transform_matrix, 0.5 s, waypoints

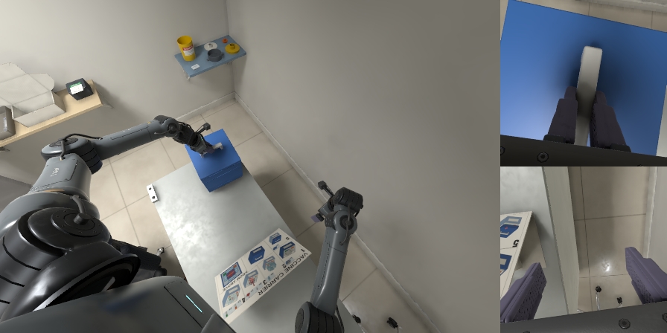R 521 -121 290, 1 3 -100, 97 -24 1, 94. L 467 492 265, 39 -17 -91, -41 -91 0, 20. Base. Camera 208 37 1071, 34 26 -91, 61 -80 0
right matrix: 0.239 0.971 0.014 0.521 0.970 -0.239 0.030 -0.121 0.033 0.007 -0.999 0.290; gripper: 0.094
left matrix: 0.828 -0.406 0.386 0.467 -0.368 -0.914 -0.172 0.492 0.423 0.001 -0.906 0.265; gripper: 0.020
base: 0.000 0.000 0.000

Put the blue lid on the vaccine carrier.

left matrix: 0.828 -0.406 0.385 0.468 -0.367 -0.914 -0.174 0.492 0.423 0.002 -0.906 0.264; gripper: 0.044
